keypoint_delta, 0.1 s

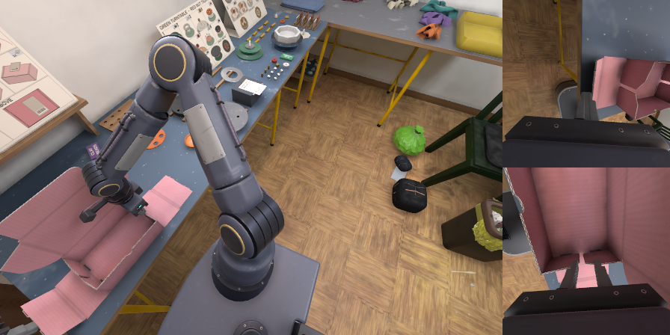R -365 650 268, -11 99 7, -84 -13 52, 30. L -549 669 -44, 22 91 35, 48 -41 78, 0. Base. Head -66 57. Camera 730, 0 84 55, 100 0 0

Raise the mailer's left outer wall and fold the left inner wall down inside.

R503514501508500494500501499 L500494501494506492494504491 B500500500
